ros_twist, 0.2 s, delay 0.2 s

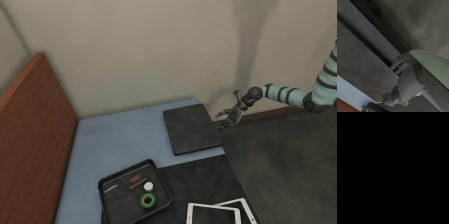R 403 -7 61, 71 69 -9, -4 -8 -100, 63, tips 15 8 125, 24 88 125, 5 86 125, -11 40 66, -27 38 60. Base. Camera 246 802 828, 38 -66 -65, -90 -42 -9

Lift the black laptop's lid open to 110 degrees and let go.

twist: {linear: {x: -0.012, y: 0.025, z: -0.007}, angular: {x: -0.48, y: -0.38, z: -0.01}}
gripper: {position: 0.048}
thumb: {thumb_x: 0.000, thumb_y: 0.000, thumb_z: 0.000}
index: {index_x: 0.000, index_y: 0.000, index_z: 0.000}
middle: {middle_x: 0.000, middle_y: 0.000, middle_z: 0.000}
ring: {ring_x: 0.000, ring_y: 0.000, ring_z: 0.000}
little: {little_x: 0.000, little_y: 0.000, little_z: 0.000}
cmd_vel: {linear: {x: 0.000, y: 0.000}, angular: {z: 0.00}}
